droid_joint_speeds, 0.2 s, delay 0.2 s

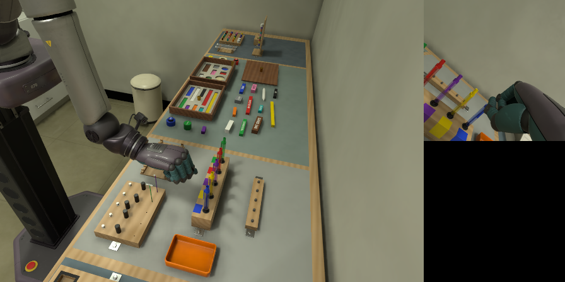R joints 22 58 2 110 -19 -56 -5, 614 -125 145, 52 -10 -85, 85 5 52, 0, tips 35 65 102, 19 43 64, 6 40 64, -10 37 58, -22 38 55. Torso joints 823. Base. Camera 752 -544 649, -16 75 -64, 97 25 5

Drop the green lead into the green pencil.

[0.13, 0.12, -0.12, 0.44, -0.14, -0.52, -0.13, 1.00, 0.000, 0.000, 0.000, 0.000, 0.000, 0.000, 0.000, 0.000, 0.000, 0.000, 0.000, 0.000, 0.000, 0.000, 0.000, 0.000, 0.000, 0.000, 0.00]
